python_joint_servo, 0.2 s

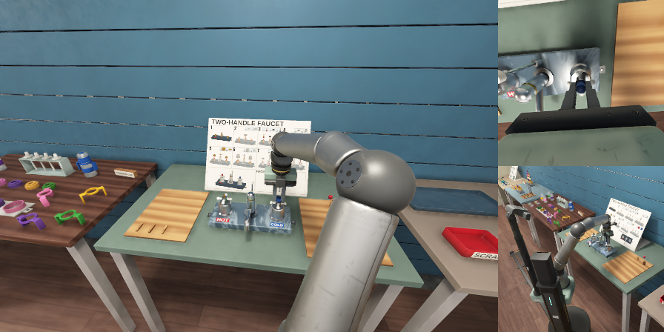R joints -92 -29 -121 94 -28 71 22, 400 -363 125, 1 -3 -100, -71 -71 1, 17. Torso joints 377. Base. Camera 4 94 595, 68 -54 -49, -62 -79 0
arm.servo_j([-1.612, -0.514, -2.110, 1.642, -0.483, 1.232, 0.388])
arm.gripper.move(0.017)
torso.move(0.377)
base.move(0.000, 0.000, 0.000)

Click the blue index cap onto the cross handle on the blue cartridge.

arm.servo_j([-1.623, -0.535, -2.122, 1.663, -0.505, 1.202, 0.405])
arm.gripper.move(0.000)
